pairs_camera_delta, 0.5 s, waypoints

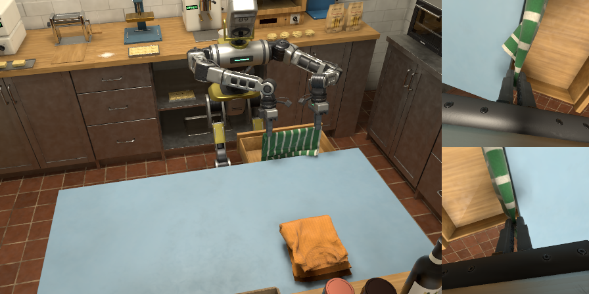R 213 -62 1667, 7 91 41, 17 39 -90, 7. L 433 -92 1699, 7 91 42, -18 -40 90, 8. Base. Camera 1932, -2 -79 -62

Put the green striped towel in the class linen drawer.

R: position x=+6 y=+16 z=+18 rotation rx=+0.0 ry=+0.0 rz=-0.1 grip=-2 | L: position x=+5 y=+17 z=+17 grip=-4 | base forward=+0 left=+0 turn_left=+0.0
